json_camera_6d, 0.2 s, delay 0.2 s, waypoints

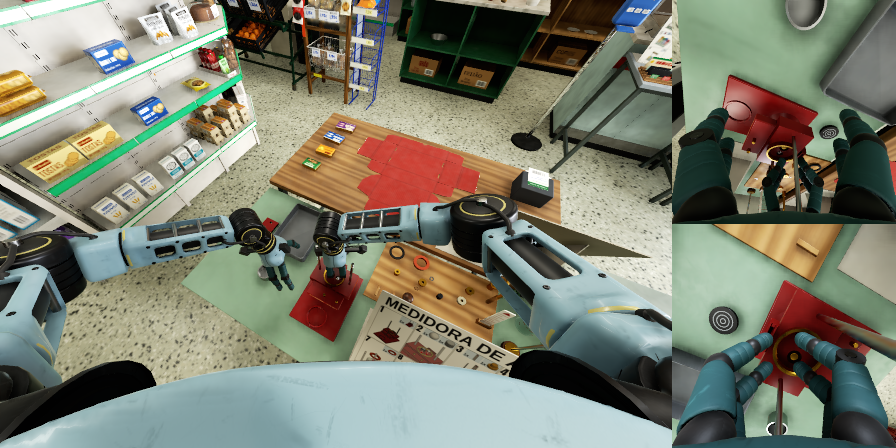R 6 135 716, 10 55 83, -1 84 -55, 22, tips 18 -19 131, 19 19 131, -19 18 131, -19 -21 132. L -145 126 684, 25 54 80, 4 -83 55, 112, tips 19 66 131, 19 -66 131, -19 -66 131, -19 66 131. Base. Camera 801, 0 -55 -84
{"right": {"position": [0.006, 0.135, 0.716], "rotation": [0.995, -0.049, -0.090, -0.008, 0.835, -0.550], "gripper": 0.022, "thumb": [0.018, -0.019, 0.131], "index": [0.019, 0.019, 0.131], "middle": [-0.019, 0.018, 0.131], "ring": [-0.019, -0.021, 0.132]}, "left": {"position": [-0.145, 0.126, 0.684], "rotation": [-0.966, 0.109, 0.233, 0.039, -0.834, 0.550], "gripper": 0.112, "thumb": [0.019, 0.066, 0.131], "index": [0.019, -0.066, 0.131], "middle": [-0.019, -0.066, 0.131], "ring": [-0.019, 0.066, 0.131]}, "base": [0.000, 0.000, 0.000]}

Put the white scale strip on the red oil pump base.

{"right": {"position": [0.018, 0.096, 0.729], "rotation": [0.995, -0.050, -0.091, -0.008, 0.835, -0.550], "gripper": 0.022, "thumb": [0.018, -0.019, 0.131], "index": [0.019, 0.018, 0.131], "middle": [-0.019, 0.018, 0.132], "ring": [-0.019, -0.020, 0.131]}, "left": {"position": [-0.145, 0.126, 0.684], "rotation": [-0.966, 0.108, 0.235, 0.041, -0.834, 0.551], "gripper": 0.112, "thumb": [0.019, 0.066, 0.131], "index": [0.019, -0.066, 0.131], "middle": [-0.019, -0.066, 0.131], "ring": [-0.019, 0.066, 0.131]}, "base": [0.000, 0.000, 0.000]}
